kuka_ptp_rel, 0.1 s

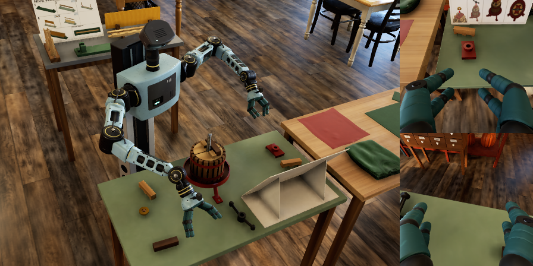R joints 91 53 -104 75 54 -38 144, 713 -383 849, 76 -13 -64, -17 -99 -1, 112, tips 19 -70 129, 19 70 129, -19 70 128, -19 -70 129. L joints 76 105 -86 121 -79 30 -106, 479 380 871, 70 -32 -64, -42 -91 0, 39, tips 19 28 131, 19 -28 131, -19 -29 131, -19 29 131. Torso joints 568. Base. Camera 1257 -1152 2046, -48 62 -62, 77 64 5

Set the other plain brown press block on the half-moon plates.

R: PTP_REL {A1 -0.17, A2 -0.14, A3 0.10, A4 -0.42, A5 0.15, A6 0.21, A7 -0.26}
L: GRIP(39.0)
